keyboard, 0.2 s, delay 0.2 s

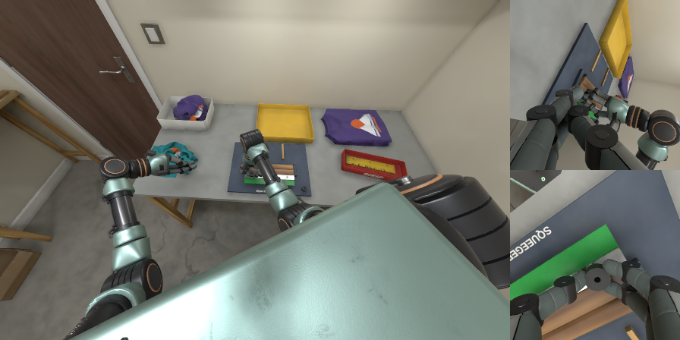R -11 697 417, 0 100 0, -84 0 54, 14, tips 0 -16 144, 12 16 145, -12 16 145. L -252 546 386, 69 50 52, 40 -87 30, 0, tips 0 -27 140, 12 -21 156, -12 -19 155. Base. Camera 1554, 0 85 53, 100 0 0

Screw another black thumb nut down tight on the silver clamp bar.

R> a2 e24 x14 L> thumb 0 -2 -1
